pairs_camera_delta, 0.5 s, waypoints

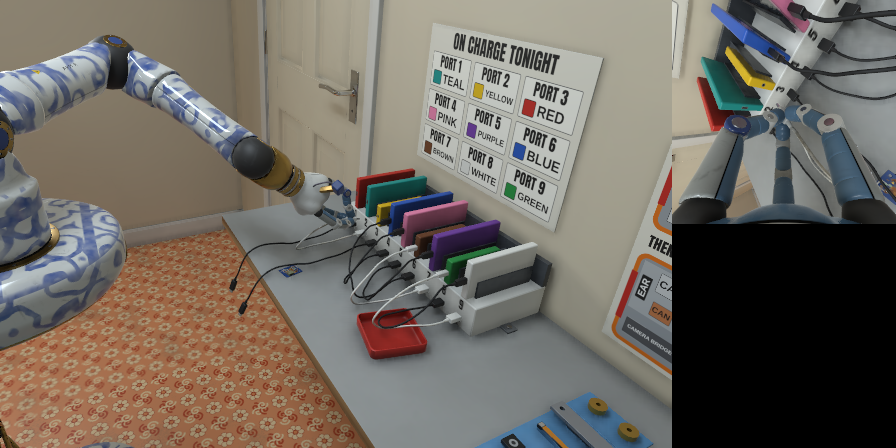R 23 -15 1056, 68 41 60, -58 81 10, 4, tips 0 -8 146, 10 4 147, -10 5 147. Base. Camera 1367, 4 -88 -47

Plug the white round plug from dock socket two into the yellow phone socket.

position x=+34 y=+0 z=+18 rotation rx=+0.9 ry=-0.5 rz=-1.4 grip=-4 thumb thumb_x=+0 thumb_y=+8 thumb_z=-4 index index_x=-14 index_y=-6 index_z=-8 middle middle_x=+15 middle_y=-7 middle_z=-8
